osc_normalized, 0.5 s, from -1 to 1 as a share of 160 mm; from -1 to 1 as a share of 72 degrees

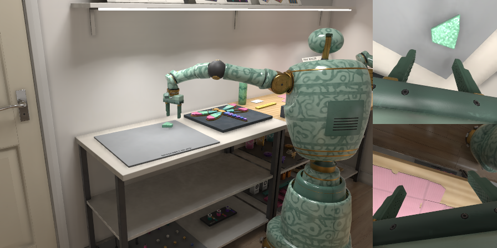R 399 -401 153, 0 0 -100, -87 49 0, 110. L 327 746 69, 0 -1 -100, 67 74 0, 66. Base. Camera -1482 906 638, 94 -12 -32, -13 -99 0

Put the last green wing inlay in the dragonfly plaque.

[0.000, 0.000, 0.000, 0.000, 0.000, 0.000, -1.00, -0.125, 0.177, -0.066, 0.004, -0.001, 0.181, -0.20, 0.000, 0.000, 0.000]
